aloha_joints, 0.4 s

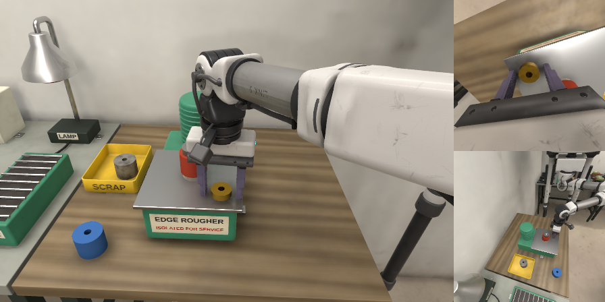R joints -58 102 95 123 82 79 -147, 646 -17 115, 0 0 -100, 100 -10 0, 56. Torso joints 648. Base. Camera 636 405 480, 0 -84 -55, -100 -1 2
[-1.021, 1.781, 1.659, 2.141, 1.436, 1.387, -2.572, 0.51, 0.648, 0.000, 0.000, 0.000]

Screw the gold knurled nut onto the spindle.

[-1.021, 1.781, 1.658, 2.141, 1.437, 1.387, -2.572, 0.00, 0.648, 0.000, 0.000, 0.000]
